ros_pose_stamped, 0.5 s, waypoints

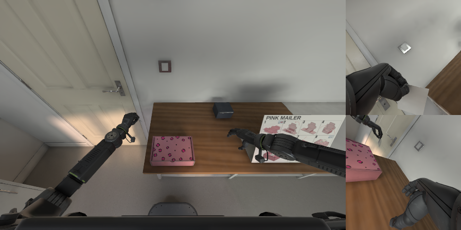R 411 -312 1043, 15 9 -99, 86 49 17, 62, tips 12 2 104, 18 77 105, 4 76 105, -11 77 102, -23 78 91. L 596 225 1005, 69 -21 -70, -67 19 -72, 0, tips 13 -36 103, 17 -43 105, 4 -43 105, -10 -43 101, -23 -41 92. Base. Head 0 49. Camera 131 0 1569, 66 0 -75, 0 -100 0
right_pose: {position: {x: 0.4108, y: -0.3116, z: 1.0435}, orientation: {x: 0.501, y: 0.861, z: 0.075, w: 0.043}}
right_gripper: {position: 0.0622}
right_thumb: {thumb_x: 0.0124, thumb_y: 0.0019, thumb_z: 0.1044}
right_index: {index_x: 0.0181, index_y: 0.0770, index_z: 0.1052}
right_middle: {middle_x: 0.0037, middle_y: 0.0765, middle_z: 0.1050}
right_ring: {ring_x: -0.0107, ring_y: 0.0769, ring_z: 0.1022}
right_little: {little_x: -0.0230, little_y: 0.0783, little_z: 0.0905}
left_pose: {position: {x: 0.5960, y: 0.2245, z: 1.0048}, orientation: {x: -0.554, y: 0.736, z: -0.313, w: 0.230}}
left_gripper: {position: 0.0000}
left_thumb: {thumb_x: 0.0132, thumb_y: -0.0361, thumb_z: 0.1028}
left_index: {index_x: 0.0174, index_y: -0.0430, index_z: 0.1048}
left_middle: {middle_x: 0.0035, middle_y: -0.0434, middle_z: 0.1048}
left_ring: {ring_x: -0.0101, ring_y: -0.0433, ring_z: 0.1010}
left_little: {little_x: -0.0231, little_y: -0.0408, little_z: 0.0917}
base: {forward: 0.0000, left: 0.0000, turn_left: 0.000}
head: {pan: -0.001, tilt: 0.852}

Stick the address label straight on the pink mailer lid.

right_pose: {position: {x: 0.4108, y: -0.3123, z: 1.0433}, orientation: {x: 0.501, y: 0.861, z: 0.074, w: 0.043}}
right_gripper: {position: 0.0624}
right_thumb: {thumb_x: 0.0122, thumb_y: 0.0018, thumb_z: 0.1038}
right_middle: {middle_x: 0.0041, middle_y: 0.0759, middle_z: 0.1056}
right_ring: {ring_x: -0.0107, ring_y: 0.0771, ring_z: 0.1022}
right_little: {little_x: -0.0228, little_y: 0.0776, little_z: 0.0905}
left_pose: {position: {x: 0.4942, y: 0.1304, z: 1.0183}, orientation: {x: -0.453, y: 0.775, z: -0.384, w: 0.217}}
left_thumb: {thumb_x: 0.0156, thumb_y: -0.0481, thumb_z: 0.0977}
left_index: {index_x: 0.0160, index_y: -0.0316, index_z: 0.0997}
left_middle: {middle_x: 0.0037, middle_y: -0.0404, middle_z: 0.1034}
left_ring: {ring_x: -0.0101, ring_y: -0.0432, ring_z: 0.1010}
left_little: {little_x: -0.0232, little_y: -0.0408, little_z: 0.0917}
base: {forward: -0.0001, left: 0.0000, turn_left: 0.000}
